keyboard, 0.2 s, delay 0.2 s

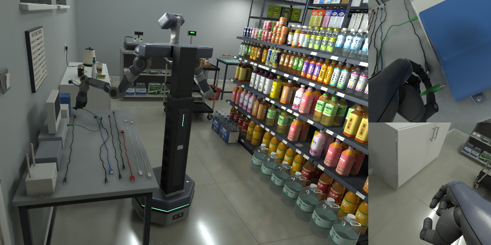R -37 594 2393, -29 94 -18, -53 0 85, 10, tips 17 29 106, 17 65 108, 6 43 74, -10 40 66, -21 39 60. L -735 722 1867, -29 96 -7, -34 -3 94, 0, tips 19 -35 106, 20 -56 108, 6 -45 62, -10 -43 56, -22 -42 51. Base. Camera 752, 4 37 93, 99 -10 0

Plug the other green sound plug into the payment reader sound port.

R> d1 L> a2 s1 x1
